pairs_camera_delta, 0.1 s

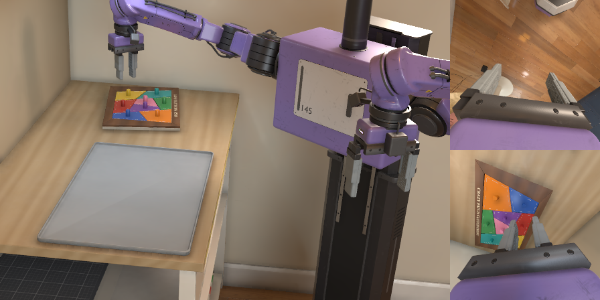R -295 -228 2186, -5 91 42, -83 19 -52, 32. L 272 62 1305, -5 91 42, 96 -8 28, 94. Camera 1685, 5 -91 -42

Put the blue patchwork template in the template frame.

done
